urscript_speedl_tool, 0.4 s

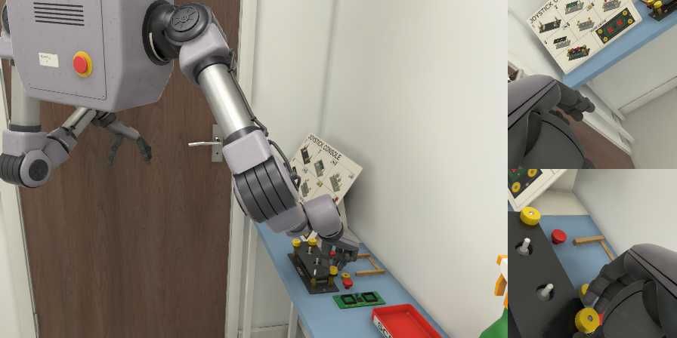R 246 619 989, -1 100 -1, 70 1 71, 29, tips 15 25 124, 22 69 125, 5 69 125, -11 40 66, -27 38 59. L -373 466 1306, 0 100 0, -94 0 -34, 96, tips 15 12 123, 26 -105 124, 5 -106 125, -16 -106 122, -40 -102 103. Base. Camera 1484, 2 34 94, 100 -6 0

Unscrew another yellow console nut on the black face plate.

speedl(in_tool([-0.001, 0.004, 0.000, 0.00, 0.01, 2.11]), a=5) # right
rq_move(178) # right
set_thumb([0.000, 0.000, 0.000]) # right
set_index([0.000, 0.000, 0.000]) # right
set_middle([0.000, 0.000, 0.000]) # right
set_ring([0.000, 0.000, 0.000]) # right
set_little([0.000, 0.000, 0.000]) # right
speedl(in_tool([0.000, 0.000, 0.000, 0.00, 0.00, 0.00]), a=5) # left
rq_move(0) # left
set_thumb([0.000, 0.000, 0.000]) # left
set_index([0.000, 0.000, 0.000]) # left
set_middle([0.000, 0.000, 0.000]) # left
set_ring([0.000, 0.000, 0.000]) # left
set_little([0.000, 0.000, 0.000]) # left
set_base([0.000, 0.000, 0.000])
